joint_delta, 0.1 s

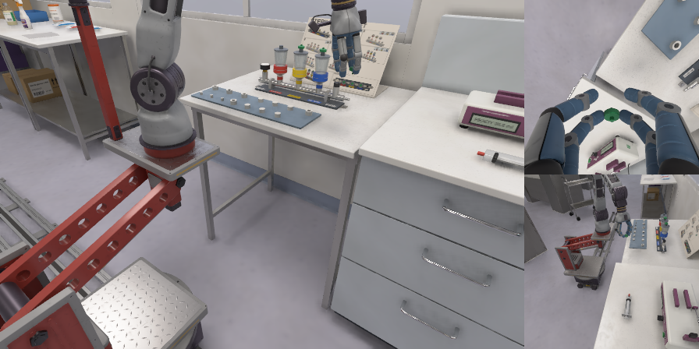R joints 56 10 103 2 55 -95, 597 -437 1090, 13 -16 -98, 79 61 1, 36, tips 19 -26 146, 18 26 147, -18 18 148, -18 -19 148. Torso joints 356. Base. Camera -243 -768 1316, 67 49 -55, 59 -80 0

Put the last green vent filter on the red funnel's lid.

R424478495501508496501i500500500m500491497r500509497
